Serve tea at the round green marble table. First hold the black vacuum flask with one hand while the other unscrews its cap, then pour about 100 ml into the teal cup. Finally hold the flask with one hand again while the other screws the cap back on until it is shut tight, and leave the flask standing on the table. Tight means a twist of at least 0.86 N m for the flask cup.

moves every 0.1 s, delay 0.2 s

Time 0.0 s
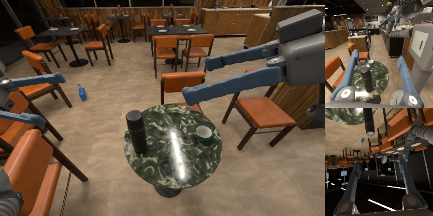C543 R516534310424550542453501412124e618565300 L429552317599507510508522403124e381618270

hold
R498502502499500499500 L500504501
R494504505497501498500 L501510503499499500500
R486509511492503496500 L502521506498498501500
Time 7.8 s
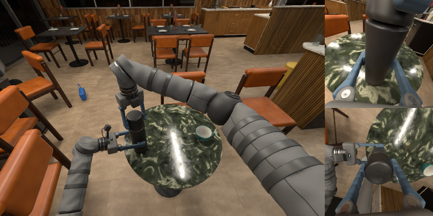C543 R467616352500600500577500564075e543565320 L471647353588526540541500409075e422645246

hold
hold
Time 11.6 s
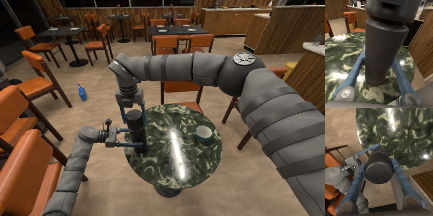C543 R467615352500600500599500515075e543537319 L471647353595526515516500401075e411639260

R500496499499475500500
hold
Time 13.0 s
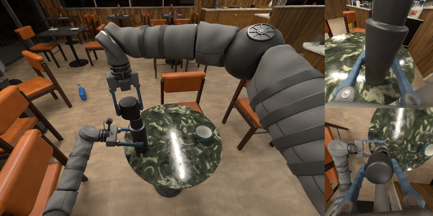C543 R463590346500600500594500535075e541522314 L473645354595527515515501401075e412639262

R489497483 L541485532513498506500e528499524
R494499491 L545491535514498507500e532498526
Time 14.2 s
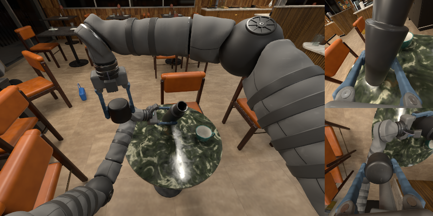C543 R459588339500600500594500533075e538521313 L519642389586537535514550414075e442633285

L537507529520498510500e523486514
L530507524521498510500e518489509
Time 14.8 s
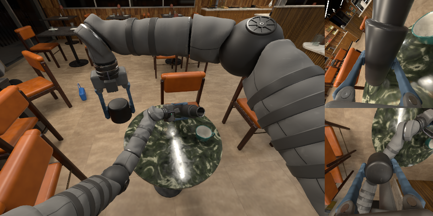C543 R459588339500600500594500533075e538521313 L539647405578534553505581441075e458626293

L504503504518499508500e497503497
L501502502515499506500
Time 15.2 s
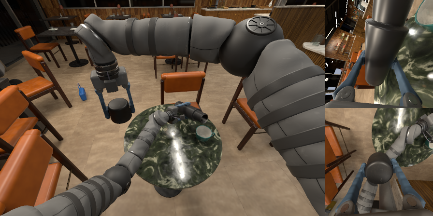C543 R459588339500600500594500533075e538521313 L541649408573529561497592461075e458626292

L500499500506500502500
hold
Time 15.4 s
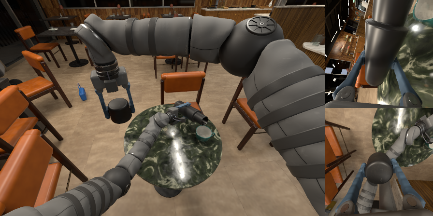C543 R459588339500600500594500533075e538521313 L541649408573527563494594467075e458627291

hold
L500498500
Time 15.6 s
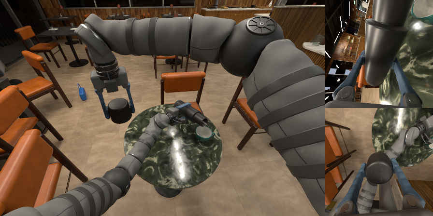C543 R459588339500600500594500533075e538521313 L541649408572526564494595469075e458627291

hold
hold
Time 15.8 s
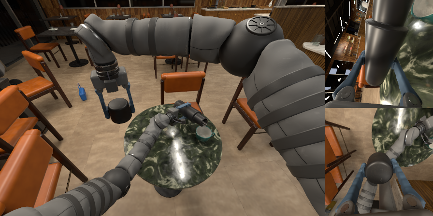C543 R459588339500600500594500533075e538521313 L541649408572526564494595469075e458627291

hold
L500498499502500501500
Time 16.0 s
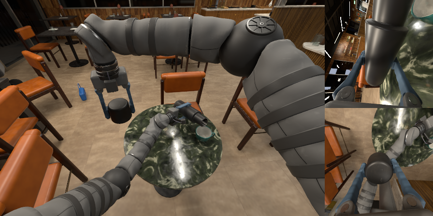C543 R459588339500600500594500533075e538521313 L541649408572526564494595469075e458627291

L500498499503500502500
L500499499504500503500
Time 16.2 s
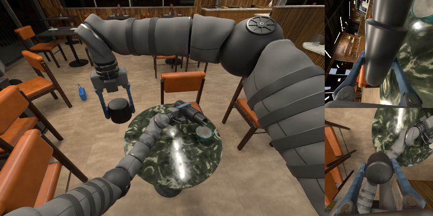C543 R459588339500600500594500533075e538521313 L541649408572525564493595470075e458627291

L499499500505500503500
L499499500505500503500
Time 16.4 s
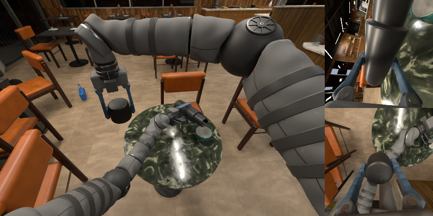C543 R459588339500600500594500533075e538521313 L541649407572525565492596472075e458628290

L499498500505500502500
L500496499505500502500
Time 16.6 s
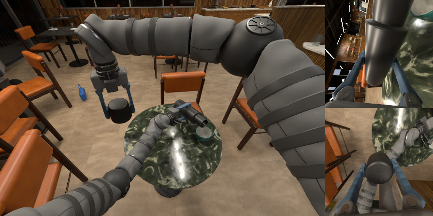C543 R459588339500600500594500533075e538521313 L541649408571524566490596475075e457628290

L500495499505500503500
L501494499505500503500
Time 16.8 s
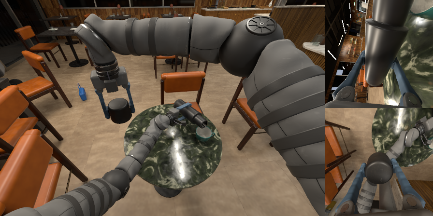C543 R459588339500600500594500533075e538521313 L541648408571523566489597478075e457628290

L500494500504500502500
L500493500504500502500
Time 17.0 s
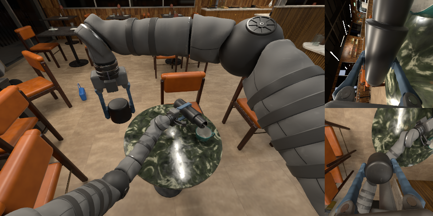C543 R459588339500600500594500533075e538521313 L541648407570523567486597481075e457629289

L500494500503500502500
L501495499e495500502
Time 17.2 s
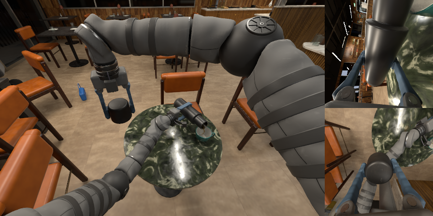C543 R459588339500600500594500533075e538521313 L541647407570522568485598484075e457629289

L500496499501500500500e493499503
L500497500501500500500
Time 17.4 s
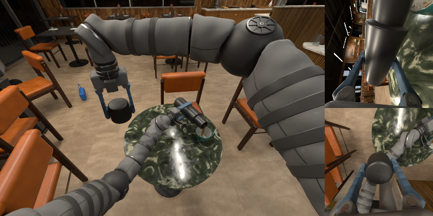C543 R459588339500600500594500533075e538521313 L541646407570522568484598485075e456629289

hold
hold
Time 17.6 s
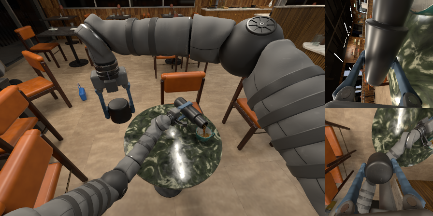C543 R459588339500600500594500533075e538521313 L541645407570521568484598486075e455629290

hold
hold
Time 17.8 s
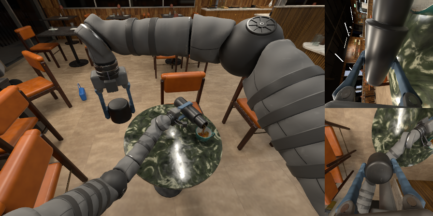C543 R459588339500600500594500533075e538521313 L541645407570521568484598486075e455629290

hold
hold
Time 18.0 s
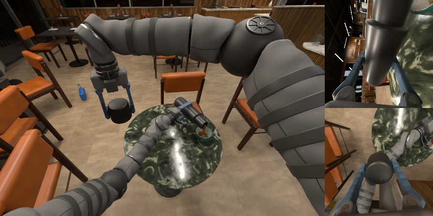C543 R459588339500600500594500533075e538521313 L541645407570521568484598486075e455629290

hold
hold
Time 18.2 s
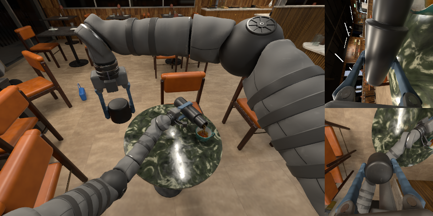C543 R459588339500600500594500533075e538521313 L541645407570521568484598486075e455629290

hold
hold
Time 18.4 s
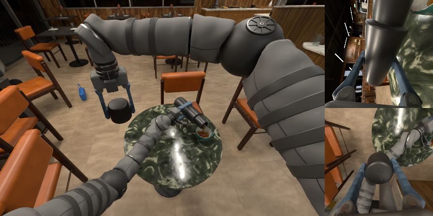C543 R459588339500600500594500533075e538521313 L541645407570521568484598486075e455629290

hold
hold
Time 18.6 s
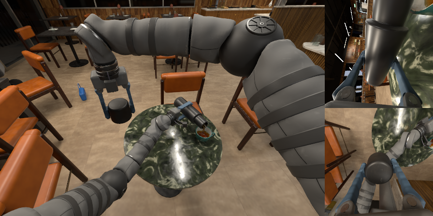C543 R459588339500600500594500533075e538521313 L541645407570521568484598486075e455629290

hold
L499505500496500497500
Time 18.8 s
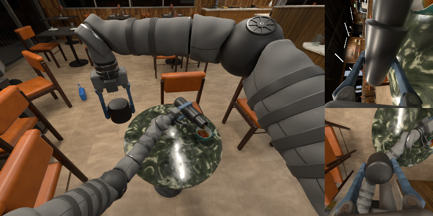C543 R459588339500600500594500533075e538521313 L541645407570521568484598486075e455629290

L499509500491500495500
L499509500486500492500
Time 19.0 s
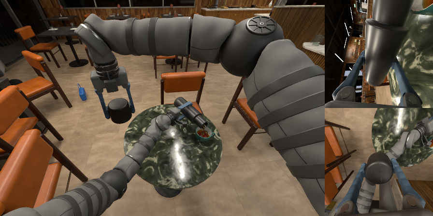C543 R459588339500600500594500533075e538521313 L541646407570521568484598486075e455629290

L500504500483500491500
L500500499481500490500
